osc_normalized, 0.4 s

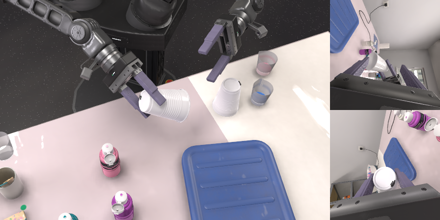R 508 336 1000, 30 85 -43, 13 -48 -87, 61. L 348 432 1042, 97 -18 -13, 6 -32 95, 98. Camera 1019 535 1753, -55 -18 -81, -36 93 4

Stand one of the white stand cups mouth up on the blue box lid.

[0.063, 0.178, 0.010, 0.306, 0.309, -0.131, -0.08, 0.222, -0.022, -0.073, -0.452, 0.103, 0.042, -0.78]
